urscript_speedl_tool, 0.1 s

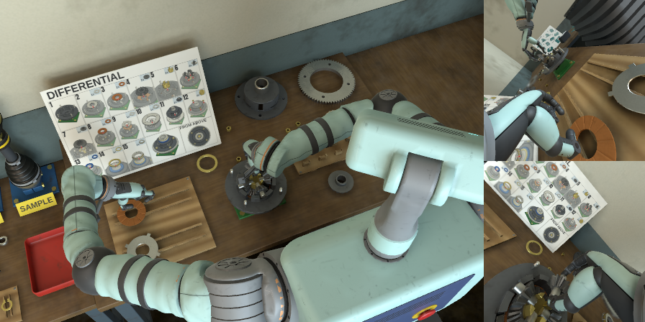R 12 1058 638, 0 100 1, -36 -1 93, 24, tips 12 14 104, 13 63 105, 6 38 53. L -291 1140 563, 8 100 3, -93 9 -37, 18, tips 14 -18 91, 14 -61 92, 5 -36 62. Base. Camera 1180, -1 85 52, 100 1 0

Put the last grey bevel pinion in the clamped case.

speedl(in_tool([-0.001, -0.007, 0.059, 0.00, 0.00, 0.00]), a=5) # right
rq_move(226) # right
set_thumb([0.000, 0.000, 0.000]) # right
set_index([0.000, 0.000, 0.000]) # right
set_middle([0.000, 0.000, 0.000]) # right
speedl(in_tool([0.000, 0.000, 0.000, 0.00, 0.00, 0.00]), a=5) # left
rq_move(197) # left
set_thumb([0.000, 0.000, 0.000]) # left
set_index([0.000, 0.000, 0.000]) # left
set_middle([0.000, 0.000, 0.000]) # left
set_base([0.000, 0.000, 0.00])
